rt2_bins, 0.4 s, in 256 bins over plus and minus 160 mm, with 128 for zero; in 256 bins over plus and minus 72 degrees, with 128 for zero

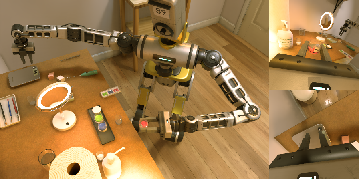R 210 -789 822, 3 -10 -99, -51 86 -10, 30. L 447 -6 866, 34 -94 0, -94 -34 0, 40. Base. Camera 971 133 1706, -63 -21 -75, -32 95 0

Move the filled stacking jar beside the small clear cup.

0 128 128 128 128 128 128 185 128 128 128 128 128 128 186 85 131 112
